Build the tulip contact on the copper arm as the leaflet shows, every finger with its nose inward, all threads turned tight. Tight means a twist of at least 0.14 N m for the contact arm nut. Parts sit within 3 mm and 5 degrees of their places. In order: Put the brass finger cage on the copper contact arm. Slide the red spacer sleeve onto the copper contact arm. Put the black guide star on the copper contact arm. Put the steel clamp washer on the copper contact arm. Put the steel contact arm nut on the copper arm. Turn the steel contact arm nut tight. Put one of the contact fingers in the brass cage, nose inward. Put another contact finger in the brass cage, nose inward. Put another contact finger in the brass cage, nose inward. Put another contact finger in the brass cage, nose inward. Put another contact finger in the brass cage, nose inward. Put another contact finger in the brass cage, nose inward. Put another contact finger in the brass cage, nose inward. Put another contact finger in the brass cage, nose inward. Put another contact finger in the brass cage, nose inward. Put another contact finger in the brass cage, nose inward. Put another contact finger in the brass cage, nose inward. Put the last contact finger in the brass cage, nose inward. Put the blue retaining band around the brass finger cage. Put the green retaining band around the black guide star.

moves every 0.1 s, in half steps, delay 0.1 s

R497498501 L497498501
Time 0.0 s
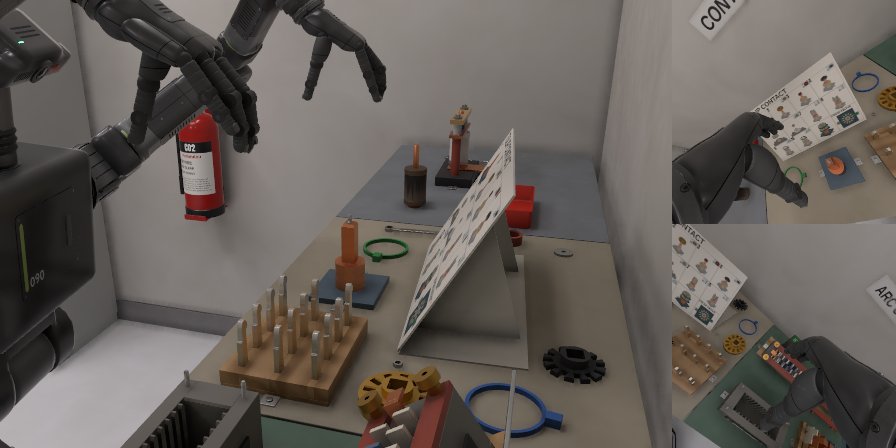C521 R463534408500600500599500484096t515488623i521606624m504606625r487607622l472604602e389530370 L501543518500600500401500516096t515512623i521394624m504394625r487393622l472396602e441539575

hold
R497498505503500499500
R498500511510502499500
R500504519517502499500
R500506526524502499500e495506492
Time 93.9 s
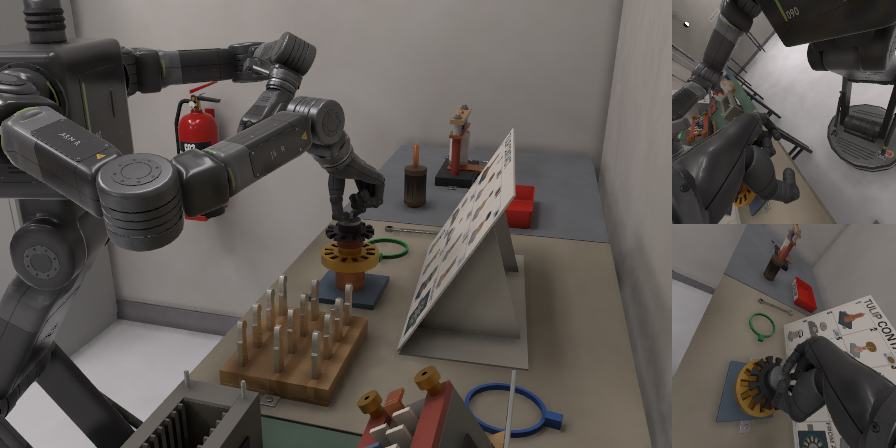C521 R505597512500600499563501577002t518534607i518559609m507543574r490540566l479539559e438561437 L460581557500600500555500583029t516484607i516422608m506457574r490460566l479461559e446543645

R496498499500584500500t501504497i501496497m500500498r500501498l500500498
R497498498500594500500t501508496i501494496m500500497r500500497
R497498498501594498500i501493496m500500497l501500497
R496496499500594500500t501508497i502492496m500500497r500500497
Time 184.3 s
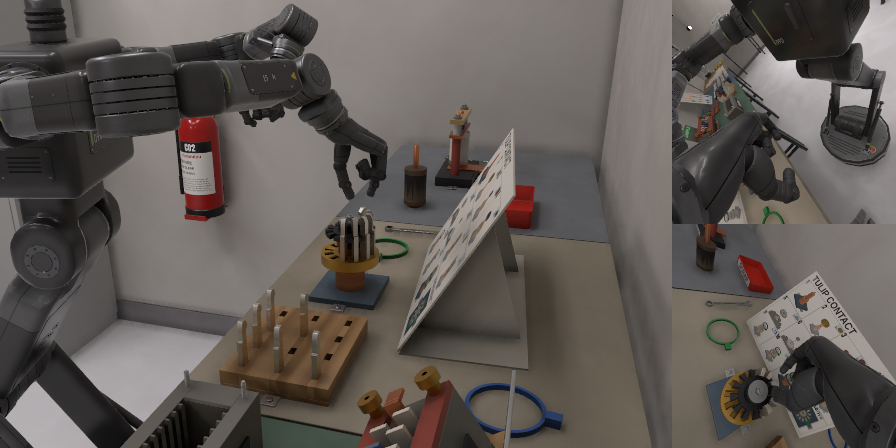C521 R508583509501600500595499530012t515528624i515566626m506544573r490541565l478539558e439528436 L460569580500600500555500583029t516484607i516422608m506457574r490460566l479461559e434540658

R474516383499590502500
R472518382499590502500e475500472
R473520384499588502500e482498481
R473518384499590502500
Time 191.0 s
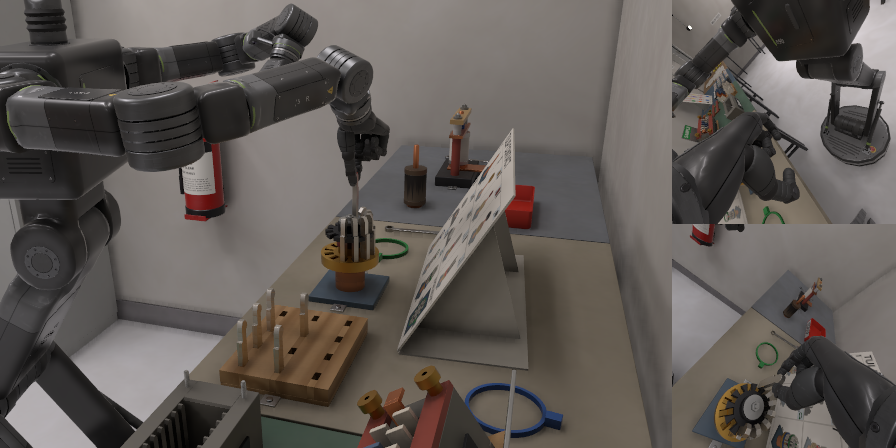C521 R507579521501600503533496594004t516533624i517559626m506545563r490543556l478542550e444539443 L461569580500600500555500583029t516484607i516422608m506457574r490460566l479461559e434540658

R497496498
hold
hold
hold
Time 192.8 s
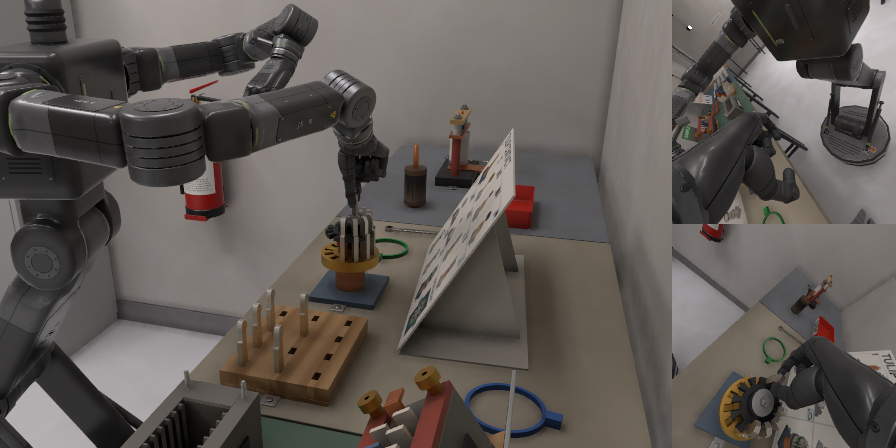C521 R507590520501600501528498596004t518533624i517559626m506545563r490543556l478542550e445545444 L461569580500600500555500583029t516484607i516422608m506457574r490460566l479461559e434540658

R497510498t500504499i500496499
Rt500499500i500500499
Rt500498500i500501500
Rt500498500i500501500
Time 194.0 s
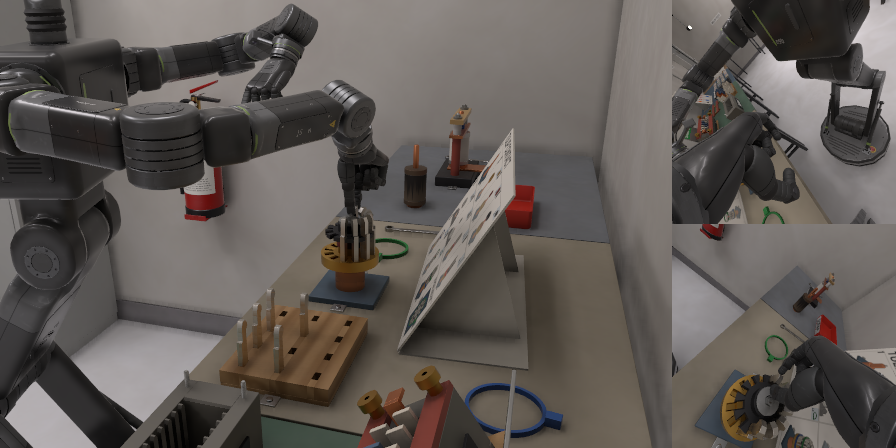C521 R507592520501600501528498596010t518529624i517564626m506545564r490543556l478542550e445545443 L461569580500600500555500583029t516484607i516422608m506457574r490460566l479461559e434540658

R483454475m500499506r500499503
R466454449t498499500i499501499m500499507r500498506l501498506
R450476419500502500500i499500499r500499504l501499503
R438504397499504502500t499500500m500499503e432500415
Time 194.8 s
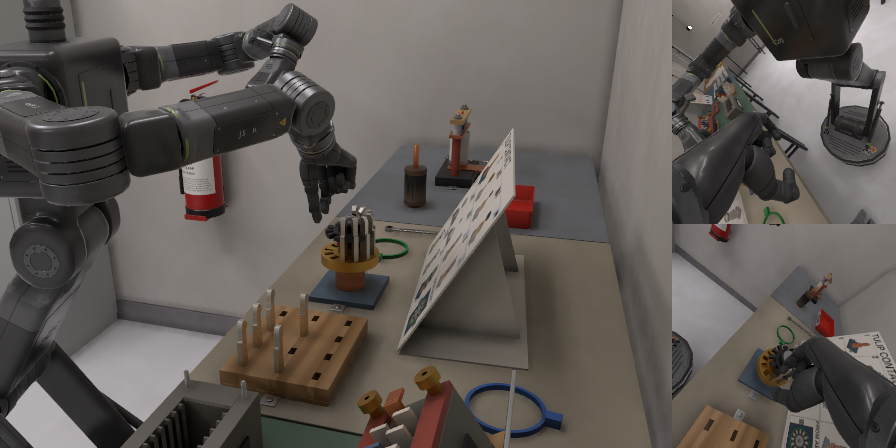C521 R490587493502600501531499595012t515528624i515566625m507543573r490541563l478540557e425543421 L460569580500600500555500583029t516484607i516422608m506457574r490460566l479461559e434540658

R437518392
R437526392l501500501
R442530395r500499501
R449540409
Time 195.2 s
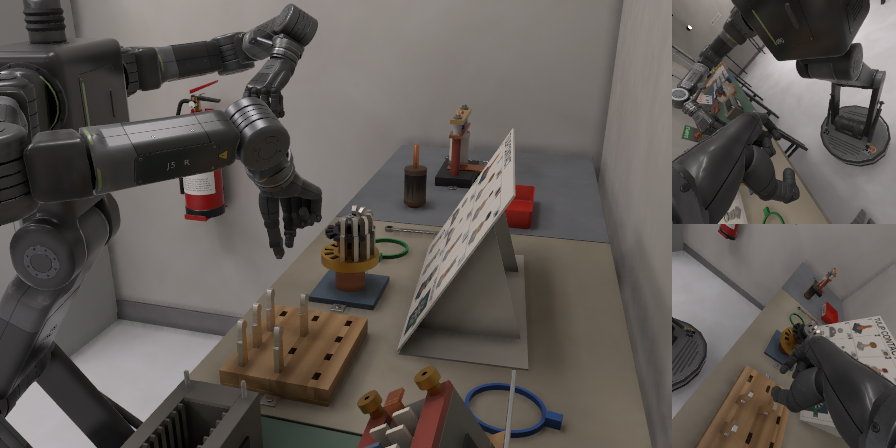C521 R477592470501600501531499595012t515528624i515566625m507544574r490541565l478540559e404544409 L460569580500600500555500583029t516484607i516422608m506457574r490460566l479461559e434540658

R466544442
R484540473
R496524495
hold
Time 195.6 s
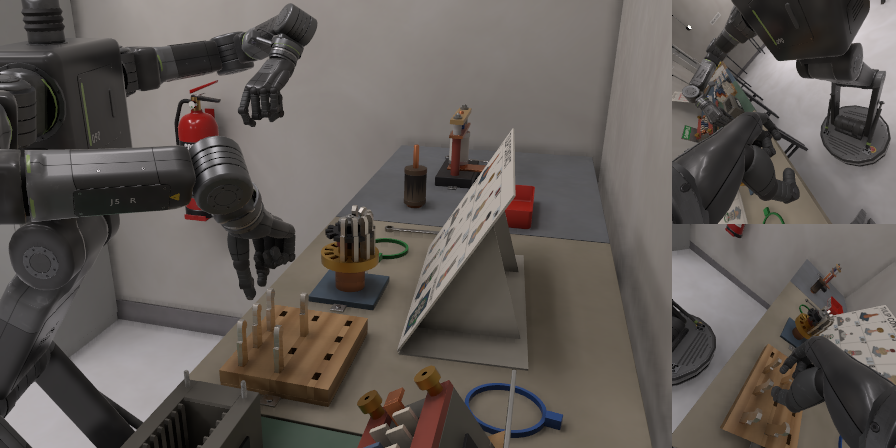C521 R469601457501600501531499595012t515528624i515566625m507544574r490540566l479540559e393546405 L460569579500600500555500583029t516484607i516422608m506457574r490460566l479461559e434540658

hold
hold
hold
R497498501
R497506501499498502500
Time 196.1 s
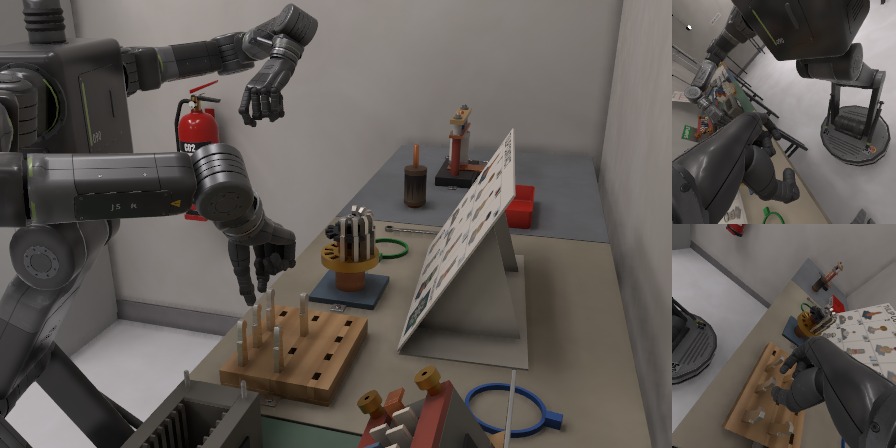C521 R469602457500600500531499595012t515528624i515566625m507544574r490540566l479540559e393546405 L460569580500600500555500583029t516484607i516422608m506457574r490460566l479461559e434540658

R499520502
R499528502497496501500
R499526502498498499500
R499518502t500505500i500496500
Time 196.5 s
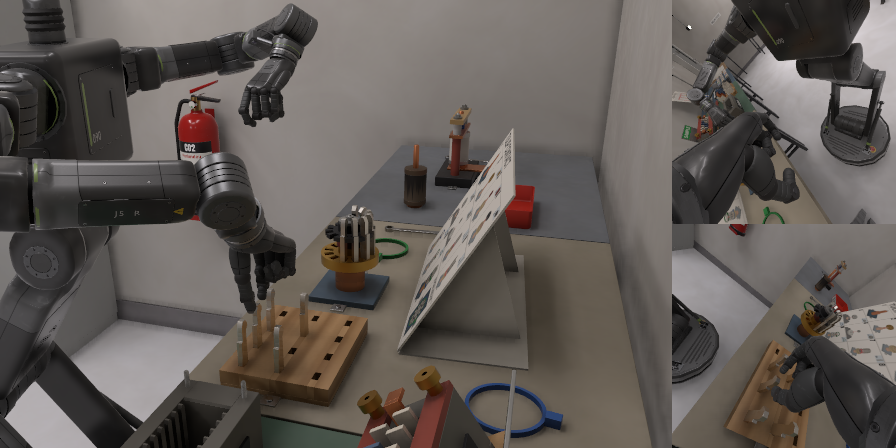C521 R469606456500600499530501596012t515528624i515566625m507544574r490540566l479540559e394547406 L460569580500600500555500583029t516484607i516422608m506457574r490460566l479461559e434540658

R497508501
Rt500505500i500496500
Rt499504500i500496500
Rt500501500i500499500
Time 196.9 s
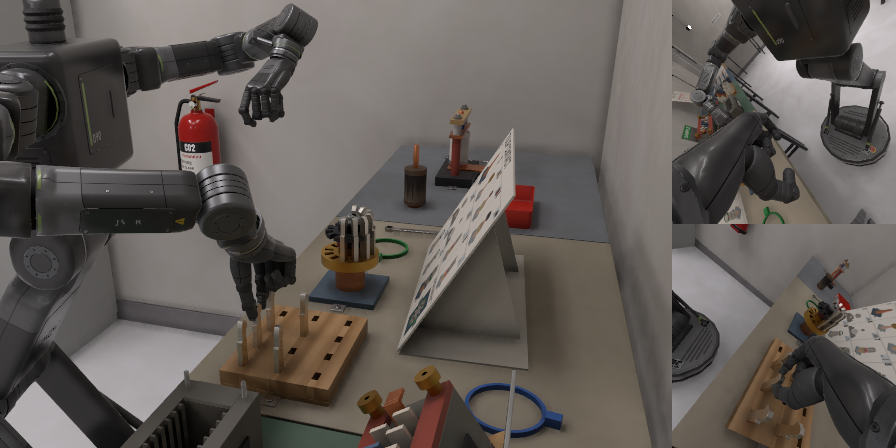C521 R469609456500600499529501596006t515532625i515563625m507544574r490540566l479540559e394548406 L460569579500600500555500583029t516484607i516422608m506457574r490460566l479461559e434540658

Rt501507498i501493498m500500499r500500499l500500499
R500498500t502513495i502487495m500500497r500500497l500500497
Rt502517494i503484494
R499484502m500500497r500500497l501500498
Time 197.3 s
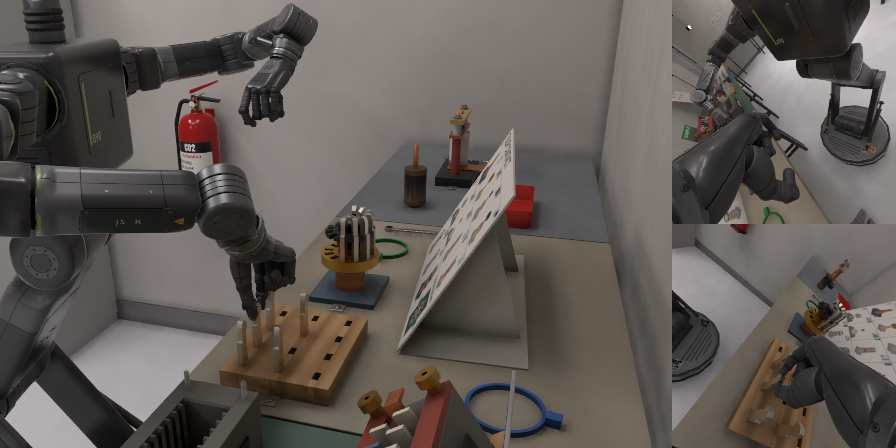C521 R469609456500600499529501596004t515534624i515561625m507544573r490540565l479540558e394548406 L460569580500600500555500583029t516484607i516422608m506457574r490460566l479461559e434540658

R499460502m500500497r500500497l501501498
R499430504500518500500m500500497r500500497l501501498
R502406508500550500500m500500497r500500497l500500498
R508398520500574500500m500500497r500500497l500500498
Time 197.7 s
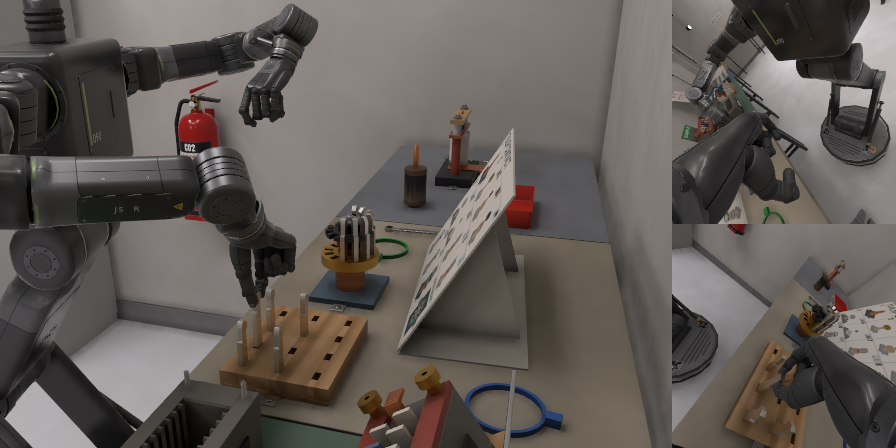C521 R469602456500600499534501594003t515534624i516560625m507544569r490540561l479540555e393546405 L461569579500600500555500583029t516484607i516422608m506457574r490460566l479461559e434540658

R516402534500582500500
R525412550500580500500m500500497r500501498l500501498e521478504 Le502500501
R536426566502578501500e555476514 Le502500501
R543438576502576501500
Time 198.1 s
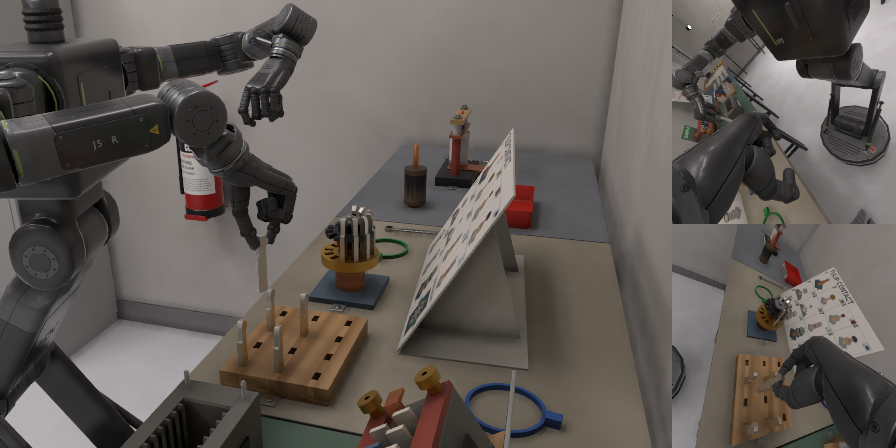C521 R473582463500600499578501562004t515534624i516560625m507544565r490540558l479541553e391542405 L460569579500600500555500583029t516484607i516422608m506457574r490460566l479461559e434540658

R547450586501578498500m500501498r499501499l500501499
R546456590501582498500
R545464596501586498500e642454590
R547472600500592500500r500502499
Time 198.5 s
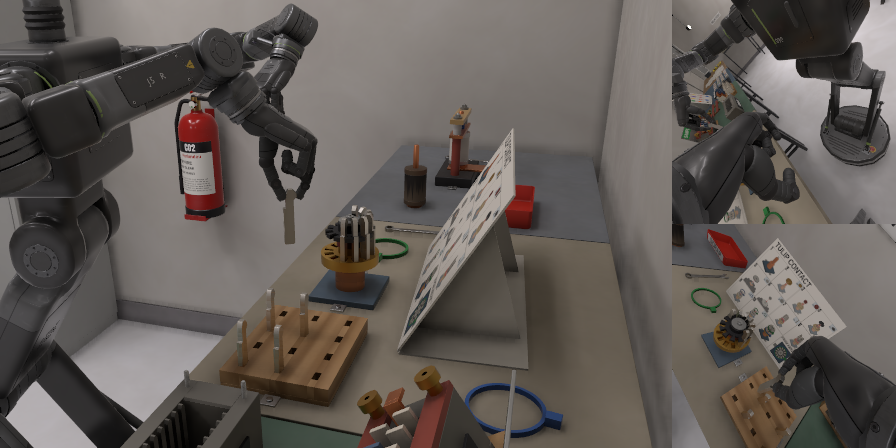C521 R482571479500600500599500511004t515534624i516560625m507545563r490541557l478542551e413536413 L461569579500600500555500583029t516484607i516422608m506457574r490460566l479461559e434540658

R546480602498596499500
R544488605500598500500e618444663
R539498602500598500500e584418675
R536502595498598499500e554412684
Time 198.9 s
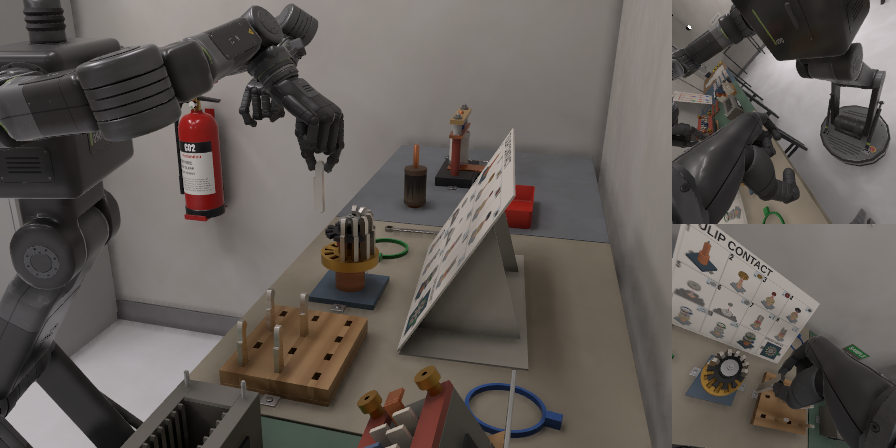C521 R493567501500600500584500446004t515534624i516560625m507545562r490543556l478542551e441526441 L461569580500600500555500583029t516484607i516422608m506457574r490460566l479461559e434540658

R531512587498594499500e533430687
R526526570498580499500e519470658
R518540545501560498500e510500612
R508550517501532498500e508514558
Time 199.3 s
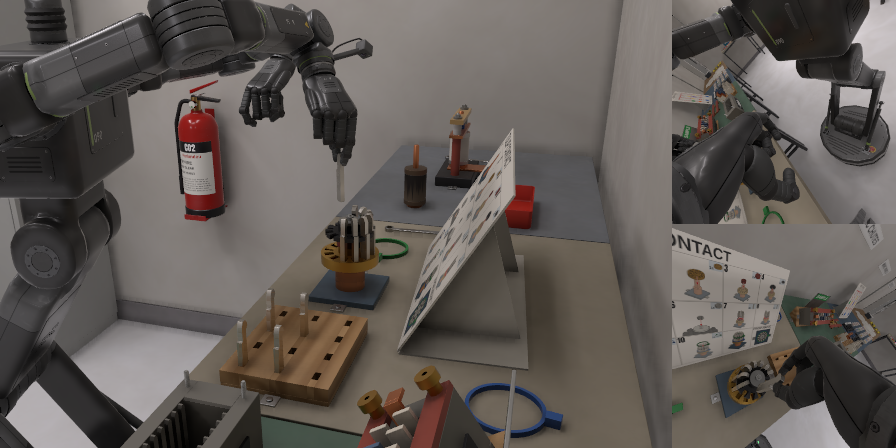C521 R501570519500600498533498405004t515534624i516560625m507545562r490543556l478542551e450512478 L460569580500600500555500583029t516484607i516422608m506457574r490460566l479461559e434540658

R501542498e505516518
R496524495e503512502
Re502506501
hold
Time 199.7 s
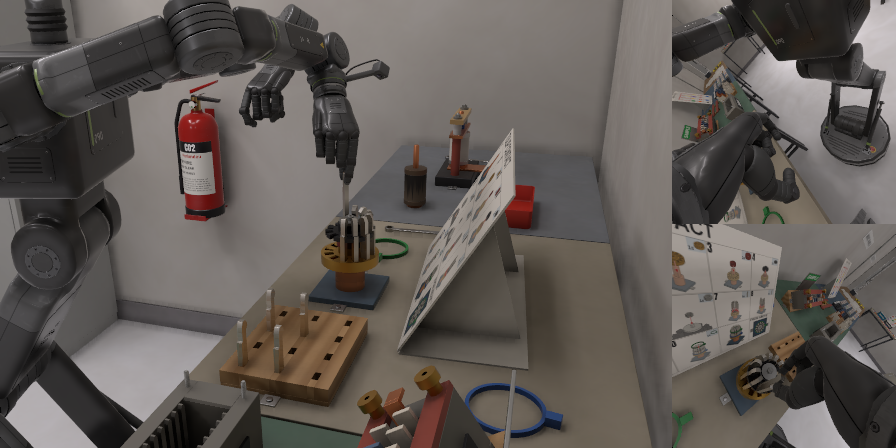C521 R502579521500600499519499402004t515534624i516560625m507545562r490543556l478542551e451515485 L461569580500600500555500583029t516484607i516422608m506457574r490460566l479461559e434540658

Rt503517495
hold
hold
R498500496
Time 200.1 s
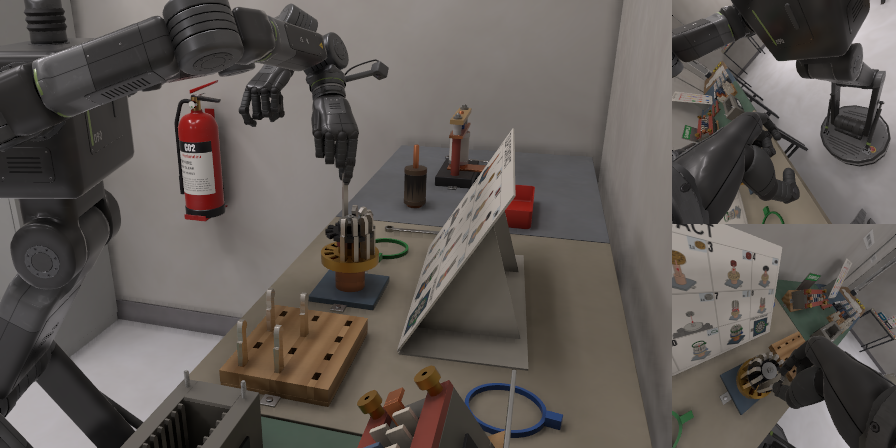C521 R502579522500600499519499402004t516534624i516561625m507545562r490543556l478542551e452515485 L461569580500600500555500583029t516484607i516422608m506457574r490460566l479461559e434540658

R497504498500498500500
R497508498
R497512498
R497508498
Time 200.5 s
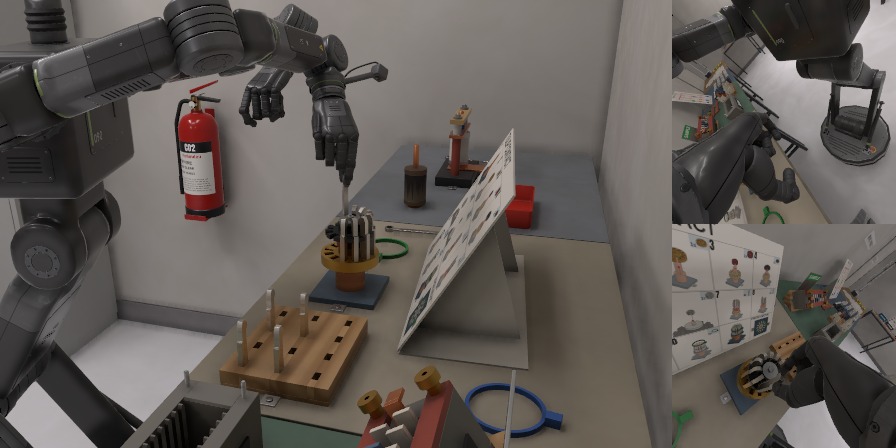C521 R502580521500600498520499402004t516534624i516561625m507545562r490543556l478542551e452515485 L461569580500600500555500583029t516484607i516422608m506457574r490460566l479461559e434540658

hold
hold
R498518496503498499500
R498538496
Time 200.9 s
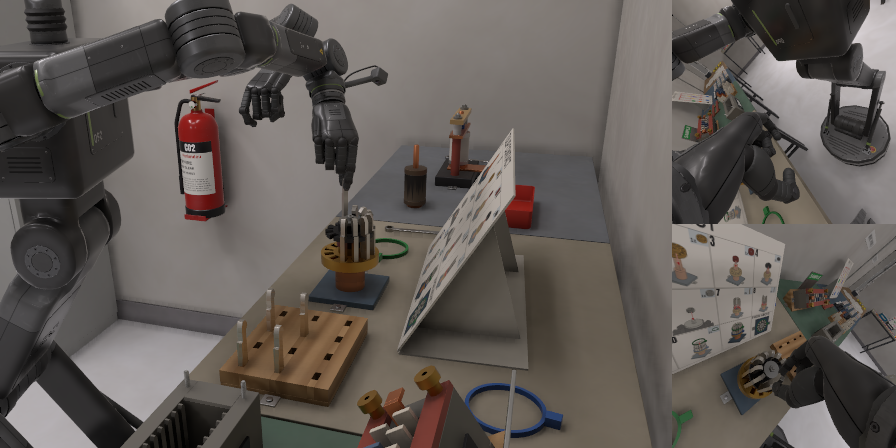C521 R502581521500600498520498402004t516534624i516561625m507545562r490543556l478542551e452516485 L461569580500600500555500583029t516484607i516422608m506457574r490460566l479461559e434540658

R497542493
R498534496
R499526497
R498520499t501512496i501488496e503510507
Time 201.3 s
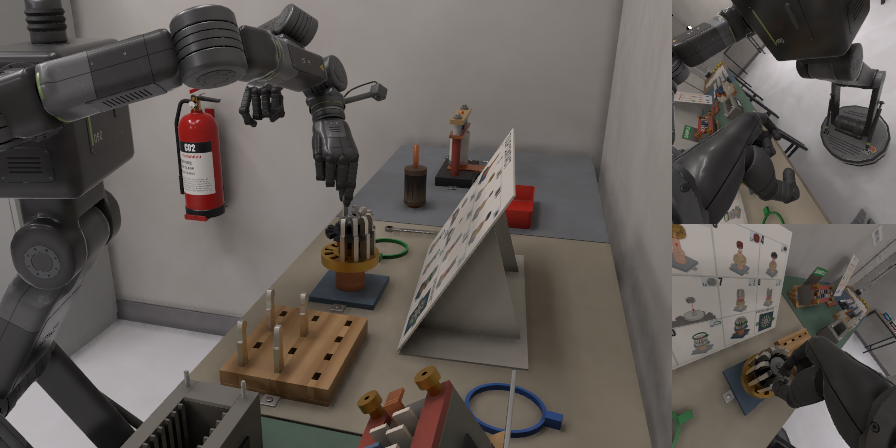C521 R502590521500600500521500402004t516534624i516561625m507545562r490543556l478542551e453521483 L461569580500600500555500583029t516484607i516422608m506457574r490460566l479461559e434540658

Rt500504499i500496499e499500504
R497502498t500499500i500501500
R497498498t500499500
Rt500498500i500501500
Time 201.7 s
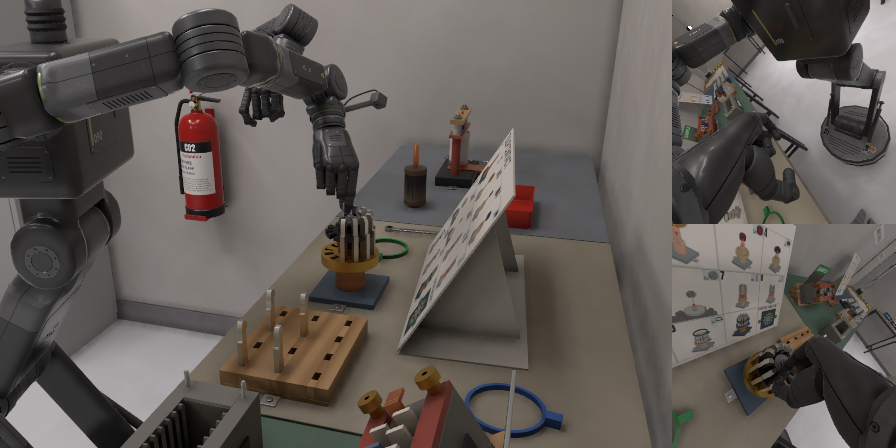C521 R502593521500600500521500402006t516533625i516562625m507545562r490543556l478542551e454521484 L461569580500600500555500583029t516484607i516422608m506457574r490460566l479461559e434540658

Ri500501500
hold
hold
hold
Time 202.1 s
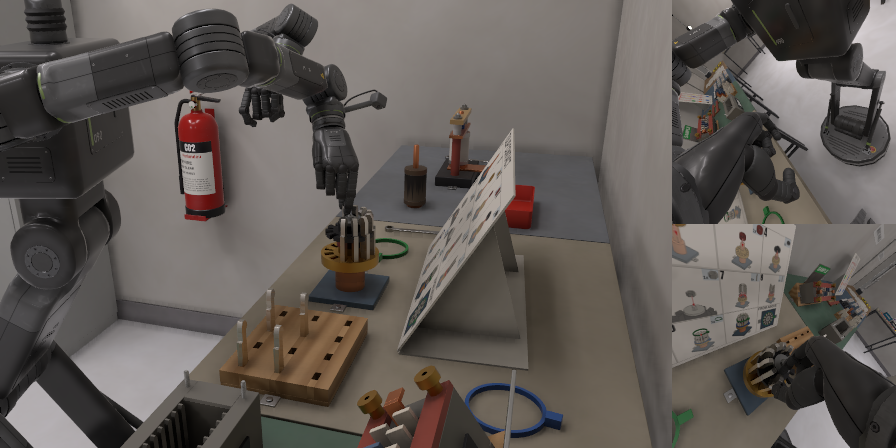C521 R502593521500600500521500402008t516531625i516563625m507545562r490543556l478542551e454521484 L461569580500600500555500583029t516484607i516422608m506457574r490460566l479461559e434540658

hold
R497494498t500498500i500502500
R497480498
R497466493500496500500t500497500m500499502r500499501l500499501
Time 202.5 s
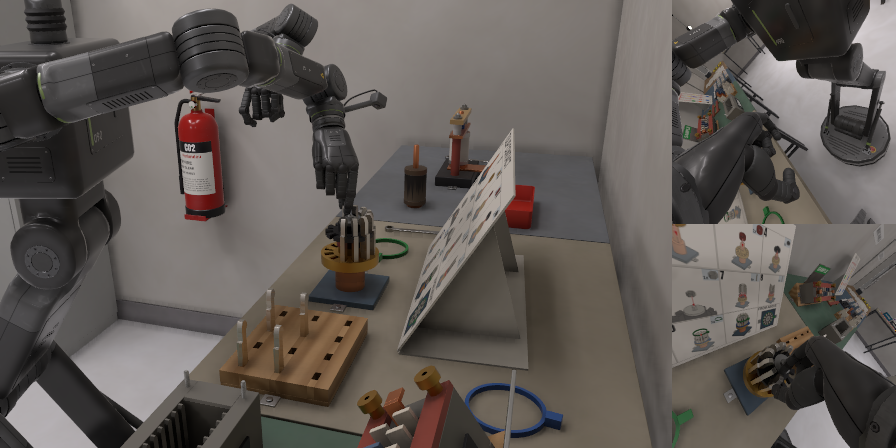C521 R502592521500600500521499402009t516531625i516564625m507545562r490543556l478542551e454521484 L461569580500600500555500583029t516484607i516422608m506457574r490460566l479461559e434540658

R494458477500472500500m500499506r500499502l500500503
R489458455500444500500r500498506l500499504
R483464424502424501500i499500500m500499504r500499504l501497504e462450375
R477472404502414501500t499500500m500500502r500497504l501498505e445460350
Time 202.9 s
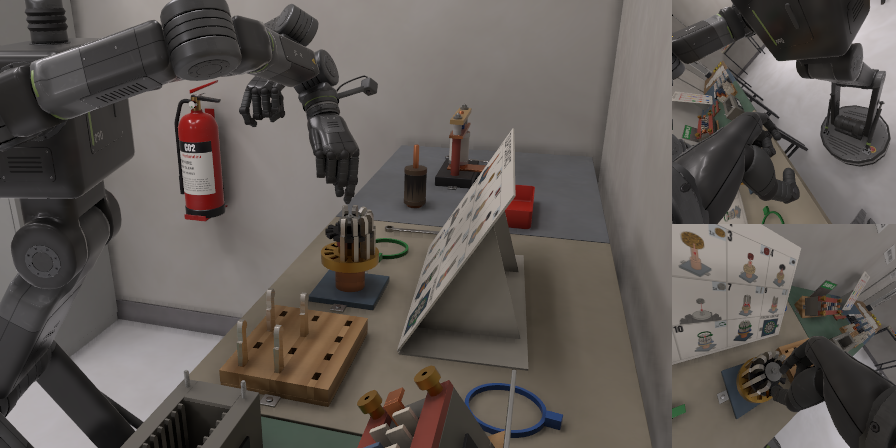C521 R501585517500600499540499408012t516528625i516566625m507544567r490541559l478541554e451515475 L461569580500600500555500583029t516484607i516422608m506457574r490460566l479461559e434540658

R472482396500408500500m499500502r500498503e429480334
R470488397500406500500m499500502r500500502e413504333
R471494402500408500500m500500502r500500502l500500502e399526341
R472498408500410500500m500500502r500501502e389540358
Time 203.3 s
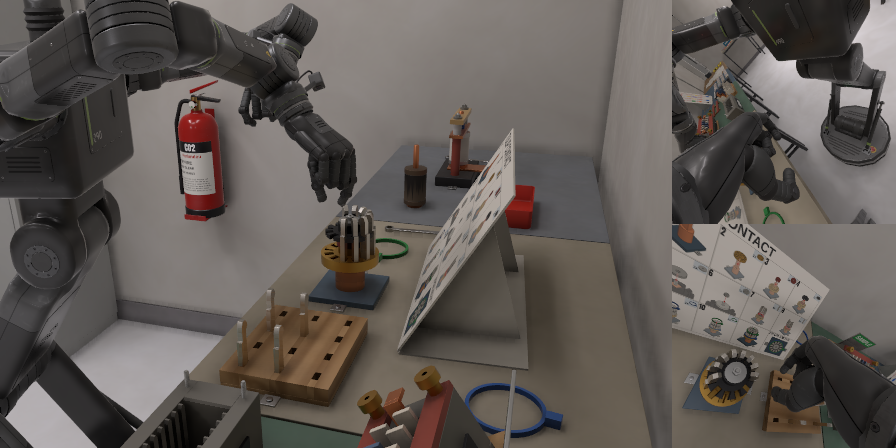C521 R496581496500600500588500452012t515528625i515566625m506543570r490539564l479539558e436510441 L460569580500600500555500583029t516484607i516422608m506457574r490460566l479461559e434540658

R475502417500414500500m500500502e394544388
R479504429500422500500m500500502r500501501e409546416
R482508440500428500500m500500502e425544439
R483512449500430500500m500500502e442540457
